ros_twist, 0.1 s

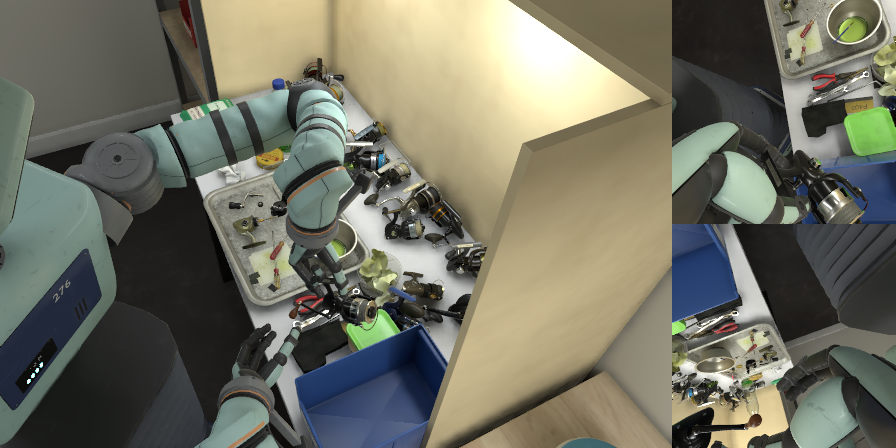R 389 118 254, 17 99 -2, -74 12 -66, 46, tips 13 10 105, 17 69 105, 4 68 105. L 442 189 289, 58 -17 -80, 79 -10 60, 17, tips 13 -25 104, 13 -71 106, 6 -38 53. Camera 587 -221 921, -22 63 -75, 94 33 0

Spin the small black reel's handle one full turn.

right_twist: {linear: {x: -0.006, y: 0.019, z: -0.003}, angular: {x: 0.02, y: 0.06, z: 0.04}}
right_gripper: {position: 0.041}
right_thumb: {thumb_x: 0.000, thumb_y: 0.029, thumb_z: 0.000}
right_index: {index_x: 0.000, index_y: -0.031, index_z: 0.010}
right_middle: {middle_x: 0.000, middle_y: -0.031, middle_z: 0.000}
left_twist: {linear: {x: 0.000, y: 0.000, z: 0.000}, angular: {x: 0.00, y: 0.00, z: 0.00}}
left_gripper: {position: 0.002}
left_thumb: {thumb_x: 0.000, thumb_y: 0.000, thumb_z: 0.000}
left_index: {index_x: 0.000, index_y: 0.000, index_z: 0.000}
left_middle: {middle_x: 0.000, middle_y: 0.000, middle_z: 0.000}
